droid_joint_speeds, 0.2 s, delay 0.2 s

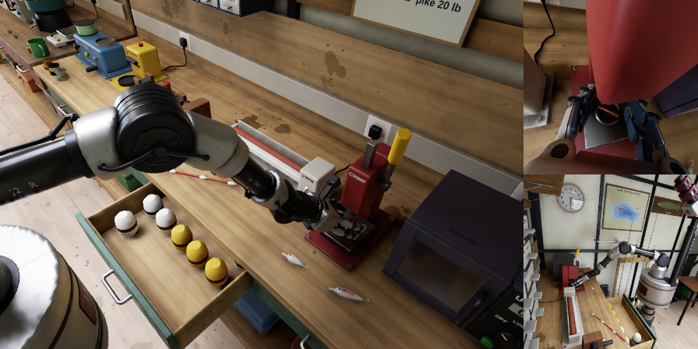R joints 18 73 72 0 -16 0, 757 -240 942, 73 -24 -63, -32 -95 0, 61. Torso joints 203. Camera 224 -495 1616, 49 55 -68, 75 -66 0

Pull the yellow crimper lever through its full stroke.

[0.00, -0.29, 0.52, 0.01, -0.23, 0.00, 0.49, 0.000]
